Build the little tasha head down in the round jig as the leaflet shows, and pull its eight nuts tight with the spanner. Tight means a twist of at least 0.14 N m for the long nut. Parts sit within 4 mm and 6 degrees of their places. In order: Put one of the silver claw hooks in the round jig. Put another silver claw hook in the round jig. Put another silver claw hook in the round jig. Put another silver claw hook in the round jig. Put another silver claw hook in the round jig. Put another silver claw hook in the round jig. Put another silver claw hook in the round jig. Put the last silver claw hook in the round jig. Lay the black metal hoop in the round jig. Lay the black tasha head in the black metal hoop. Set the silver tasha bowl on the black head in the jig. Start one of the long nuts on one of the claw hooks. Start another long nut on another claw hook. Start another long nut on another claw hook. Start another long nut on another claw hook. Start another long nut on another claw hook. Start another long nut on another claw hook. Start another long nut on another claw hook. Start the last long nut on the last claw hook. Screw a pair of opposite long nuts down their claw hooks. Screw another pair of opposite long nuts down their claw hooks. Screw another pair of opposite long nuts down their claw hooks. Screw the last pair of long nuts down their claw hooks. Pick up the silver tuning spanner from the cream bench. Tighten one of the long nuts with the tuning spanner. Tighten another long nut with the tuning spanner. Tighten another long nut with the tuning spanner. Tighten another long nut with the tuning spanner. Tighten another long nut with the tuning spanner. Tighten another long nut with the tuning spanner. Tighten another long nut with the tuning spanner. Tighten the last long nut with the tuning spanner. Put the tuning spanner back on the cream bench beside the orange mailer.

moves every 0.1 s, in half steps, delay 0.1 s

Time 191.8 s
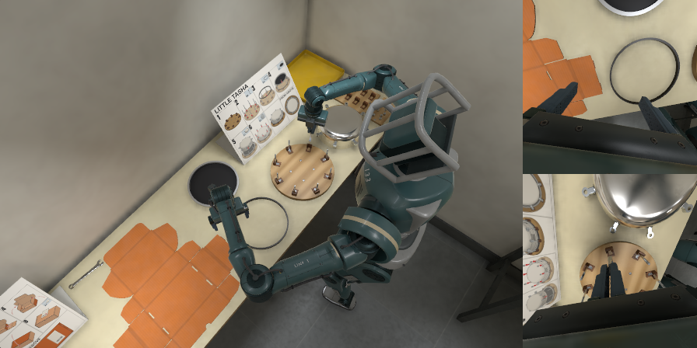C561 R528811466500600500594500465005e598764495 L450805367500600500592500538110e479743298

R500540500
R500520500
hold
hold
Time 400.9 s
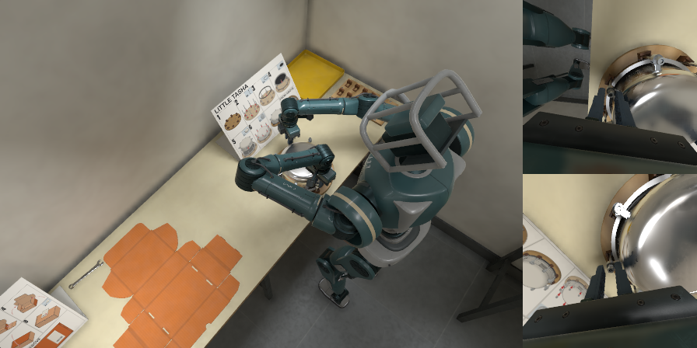C561 R505821464499600500539501408018e581773467 L534821411500600500431499572019e473736378

hold
R501500498500450500500e502488508 L500500500500452500500e498500499
R501500498500402500500 L500500500500402500500
R500500500500388500500 L500500500500386500500
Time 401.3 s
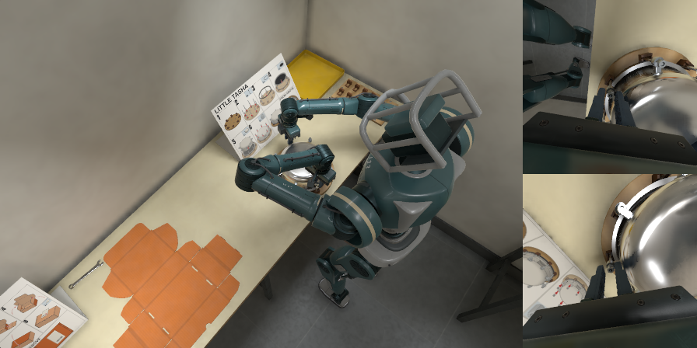C561 R505821464499600500552501415018e581772468 L534821411500600500421500561019e473736377

R499500502500388500500 L500500500501386498500
R500500500501384498500e499482509 L498500499501386498500e494516491
R500500500501386498500 L500500500500386500500
R500500500498386499500 L500500500500386500500
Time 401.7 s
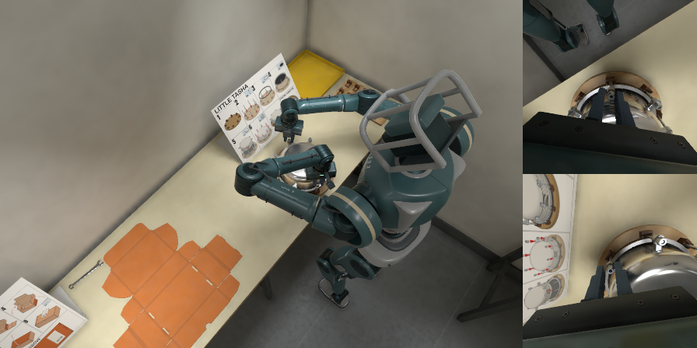C561 R505821464499600501599501485018e581768470 L534821411500600500402500479019e472740376

R500500500498388499500 L500500500500388500500
R500500500500388500500e500484507 L500500500500388500500
R500500500500384500500 L500500500500384500500
R500500500501386498500 L500500500500386500500e496516492
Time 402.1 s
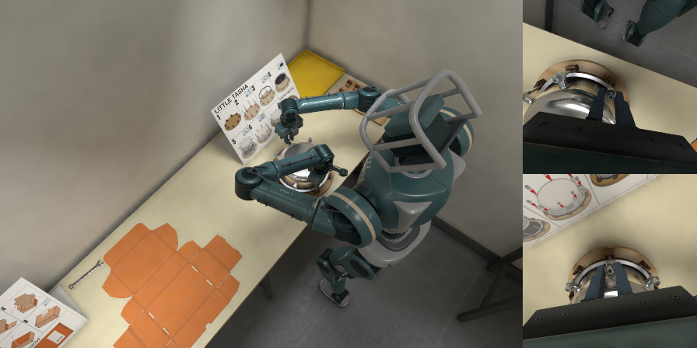C561 R505821464499600500575500566018e581765471 L534821411500600500453500412019e471745374

R500500500501388498500 L499500502500386500500
R500500500498386499500 L498500499500386500500
R502500501498384499500e499486504 L500500500500386500500
R500500500500386500500 L500502500500386500500
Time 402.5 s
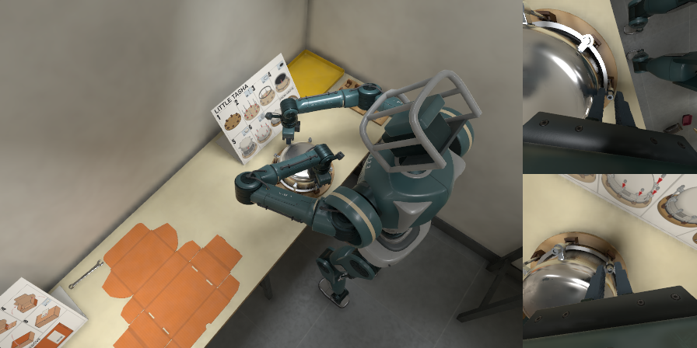C561 R505821464499600500498500600018e581763472 L534820411500600500537500407019e471750372

R500500500500386500500 L500502500500386500500e498520492
R500500500500386500500 L500500500500386500500
R500498500500388500500 L500500500500386500500
R500500500501386498500e499488502 L500500500502386501500
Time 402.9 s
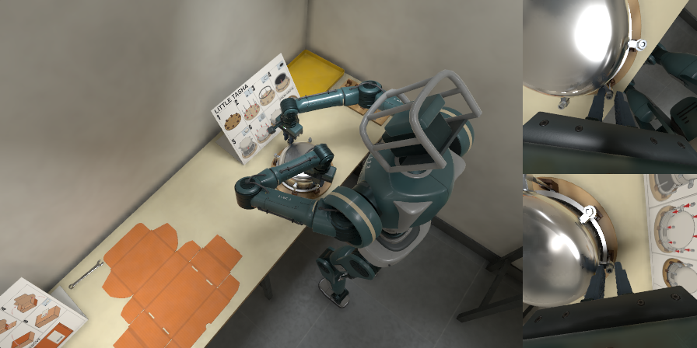C561 R505821464499600500422499562018e580761473 L534821411500600500595500469019e471754371

R500500500500384500500 L498500499502386501500e502518494
R500500500500388500500 L500500500500388500500
R500500500500386500500 L500500500500386500500
R500500500500384500500 L500502500500384500500
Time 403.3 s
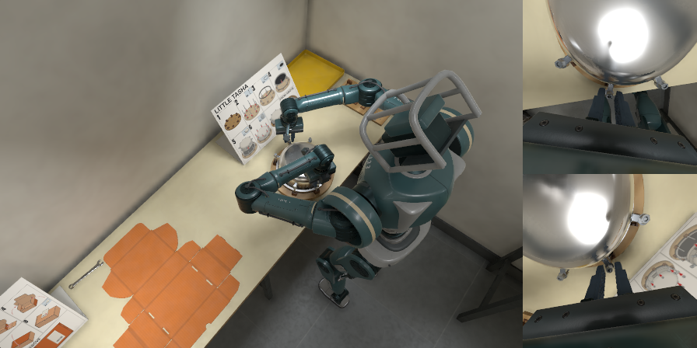C561 R505821464500600501402500481018e580759473 L534820411500600500585500552019e471759369

R500500500500394500500e499488502 L501502498501394498500e504522491
R500500500500436500500 L500500500500434500500
R500500500500478500500
hold
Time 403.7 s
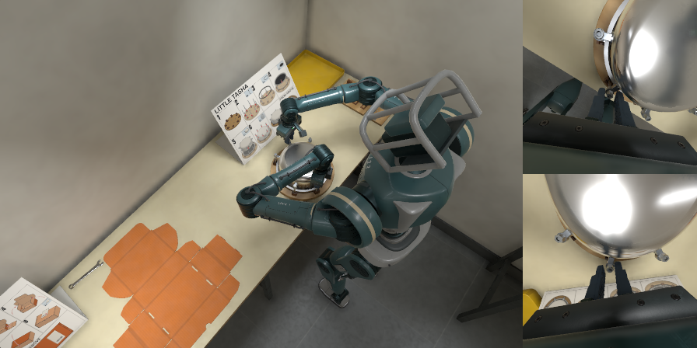C561 R505821464499600500439500421018e580757473 L534821411500600500529500596019e472764367

R500500500
R500500500500500500482 L500500500502500501482
hold
hold
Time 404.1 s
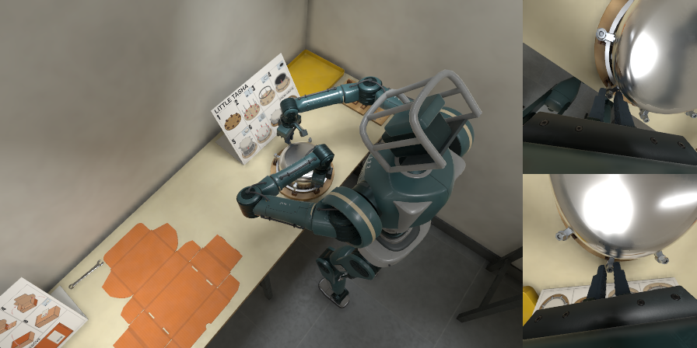C561 R505821464499600501440500420012e580757473 L534821411500600500528500596012e472764368

R500500500
hold
hold
R500500500500548500500 L500500500500548500500
R500500500500598500500 L500500500501598498500
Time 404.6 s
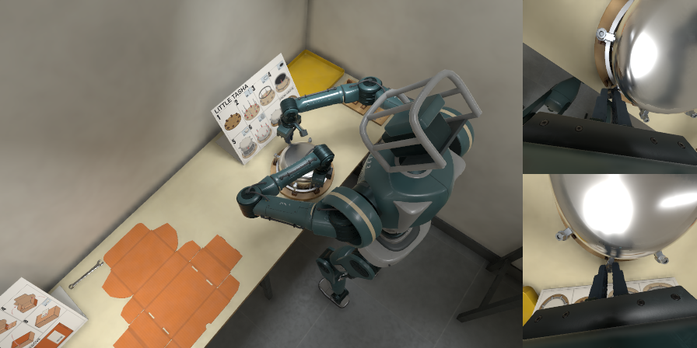C561 R505821464499600500440500420010e580757473 L534821411500600500528500596011e472764368

R501500498500612500500 L500500500501612498500
R499500497500612500500e498504499 L500500500500612500500e496470507
R498500499500614500500 L500500500500614500500
R500500500500614500500 L500500500500614500500
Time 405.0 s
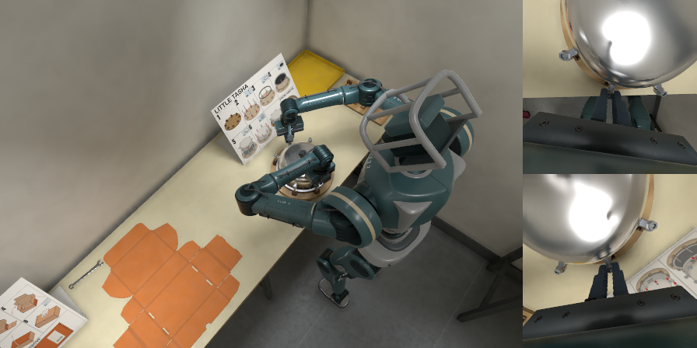C561 R505821464500600501401500487010e580759473 L534821411500600501588499547011e471759368

R500500500500614500500 L500500500502614501500
R500500500500612500500e501508498 L500500500502614501500
R500500500500614500500 L500498500499614502500e499472512
R500500500502614501500 L500498500499614502500
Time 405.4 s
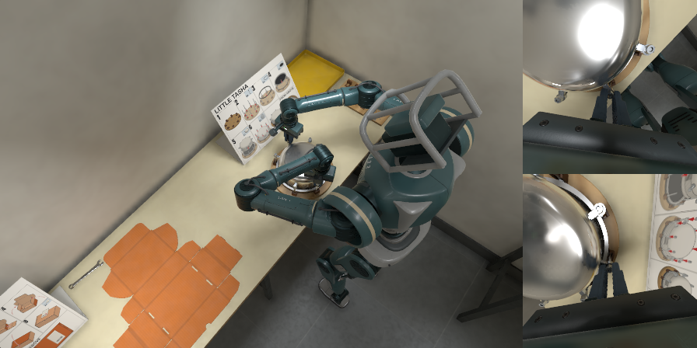C561 R505821464500600500426500567010e580761472 L533821411501600501593500463011e470754370

R500500500502614501500 L502498501500614500500
R500500500501614503500e503506499 L502498501502614501500e499476512
R499500502499614502500 L502498501502614501500
R499500502499614502500 L502498501500614500500
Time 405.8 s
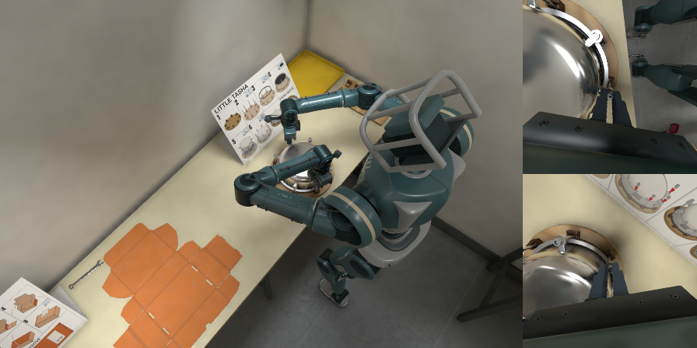C561 R505821464500600501505499600010e580763472 L533821411500600501531501405011e471749372

R500500500502614501500 L502498501500614500500
R500500500502614501500e499508497 L502498501502614501500e503474509
R500500500500614500500 L502498501502614501500
R500500500500614500500 L502498501502614501500
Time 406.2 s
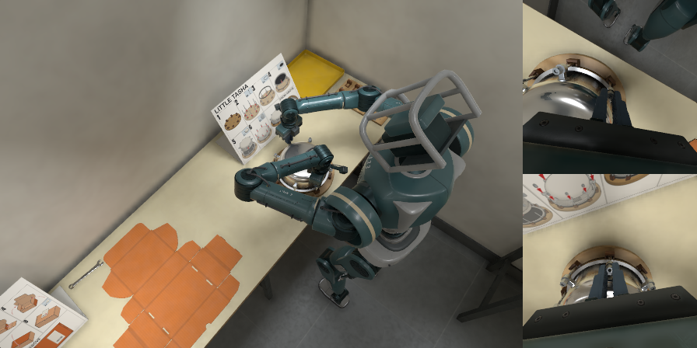C561 R505821464500600500579500561010e581765471 L533821411500600501447501415011e471744374

R500500500502614501500 L500498500500614500500
R500500500502614501500 L500498500500614500500
R499500502502612501500e501510496 L502498501502614501500e506476509
R499500502502614501500 L502498501502616501500
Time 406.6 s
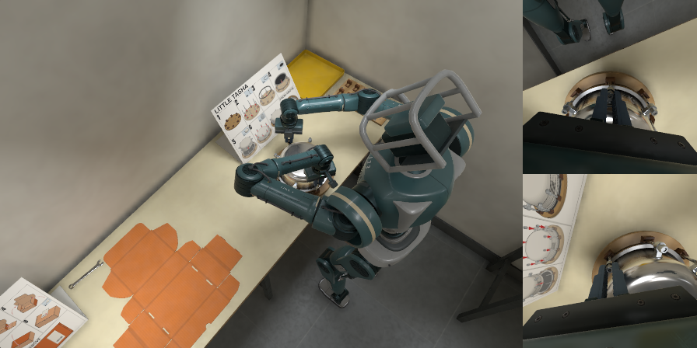C561 R505821464500600500598500479010e581769469 L533821411501600500401501486011e472740375

R500500500502614501500 L500498500500614500500
R500500500502608501510 L500498500500606500510
R500500500499566502508 L500498500502566501508
R500500500500522500500e502498501 L500500500502522501500
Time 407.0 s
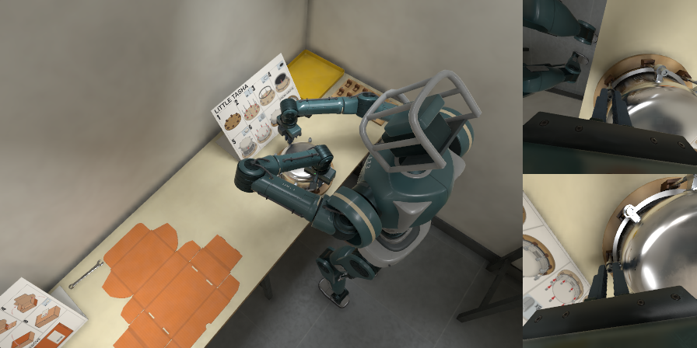C561 R505821464500600501548500412016e580772468 L533821411501600501424500565015e473735377

hold
hold
hold
R500500500500450500500 L500500500498452499500e500502500
